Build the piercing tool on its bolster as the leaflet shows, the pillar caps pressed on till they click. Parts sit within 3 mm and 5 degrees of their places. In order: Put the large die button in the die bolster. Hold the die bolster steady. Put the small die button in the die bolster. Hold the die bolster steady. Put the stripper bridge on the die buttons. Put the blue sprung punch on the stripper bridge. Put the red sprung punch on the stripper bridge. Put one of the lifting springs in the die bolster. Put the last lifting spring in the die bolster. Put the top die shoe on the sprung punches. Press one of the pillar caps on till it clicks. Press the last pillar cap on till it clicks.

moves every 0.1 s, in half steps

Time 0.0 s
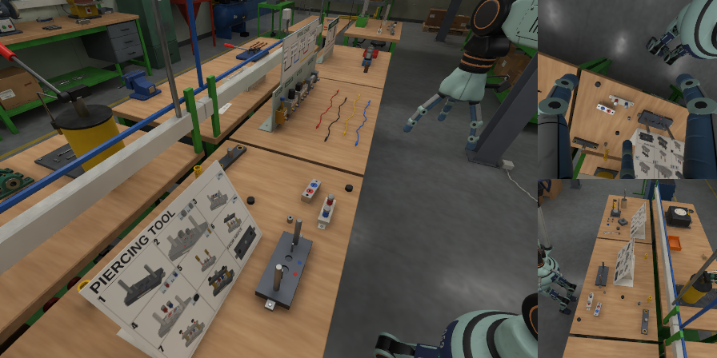C542 R608584395500600499447499415142t500418647i571541647m429541647e623528310

hold
R500494500
R500478500e500480500
R499462502e503460499
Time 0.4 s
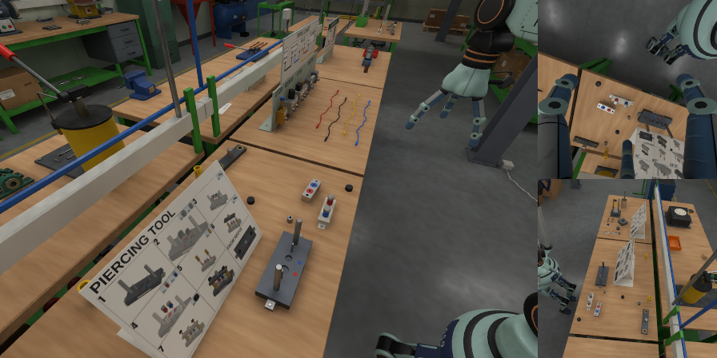C542 R608580395500600499447499415142t500418647i571541647m429541647e623527310

R496452502e503448499
R496454502500500500500e503450499
R500458500e503450499
R503472499e503452499
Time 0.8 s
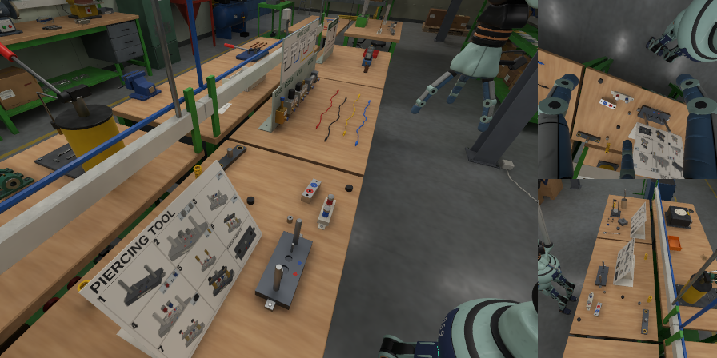C542 R608570395499600500447499415142t500418647i571541647m429541647e624516310

R501492498e503472499
hold
hold
R507496497500500500500
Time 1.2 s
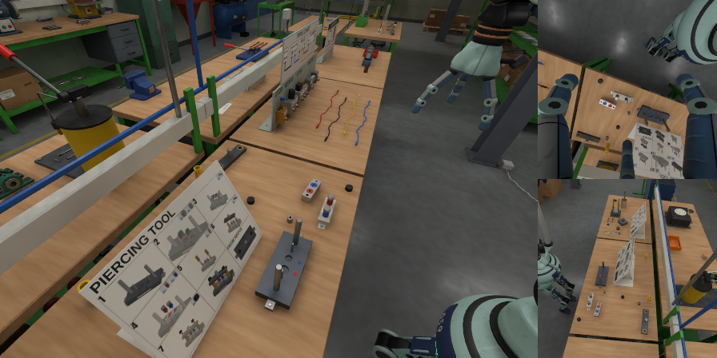C542 R608570395500600499447499415142t500418647i571541647m429541647e624512310

hold
hold
B507498503
B518494507
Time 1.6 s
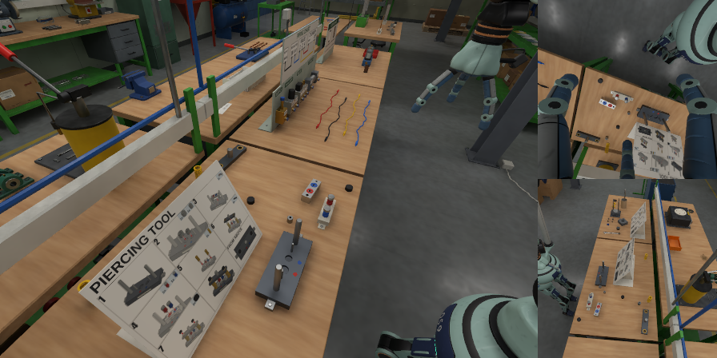C542 R607570395500600499448499415142t500418647i571541647m429541647e623512311

B530490512
B541487517
B550484521
R496500502 B557482523
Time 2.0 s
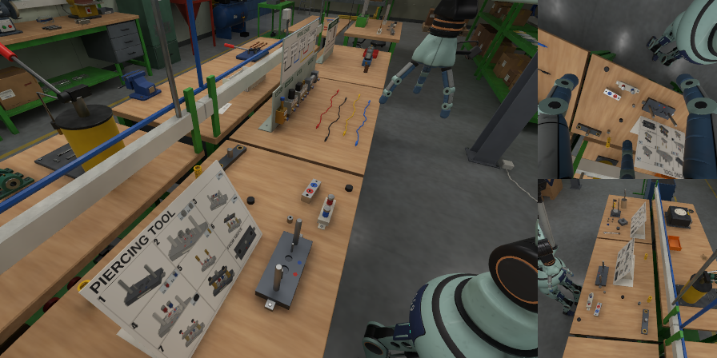C542 R588570410500600499452499412142t500418647i571541647m429541647e611512324

B559482523
B559482524
B555483523
B550484521
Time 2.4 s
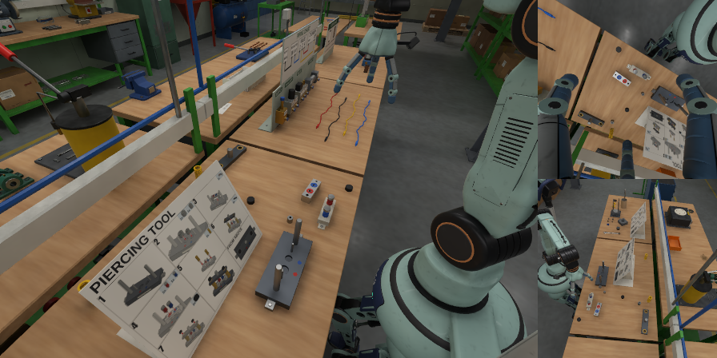C542 R562570426500600499459499409142t500418647i571541647m429541647e591512342

B542486517
B532490513
B520494508
B508498503
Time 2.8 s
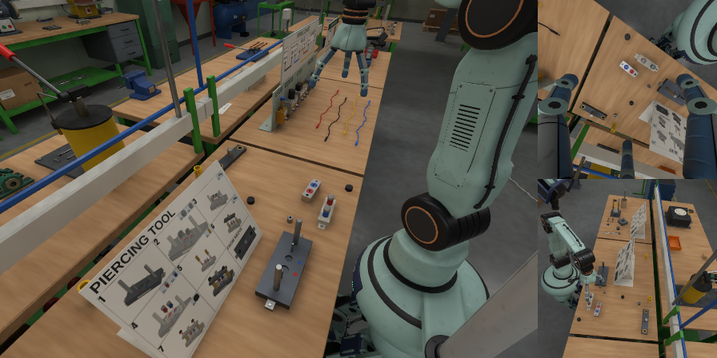C542 R548570434500600499462499408142t500418647i571541647m429541647e579512352

hold
hold
hold
hold
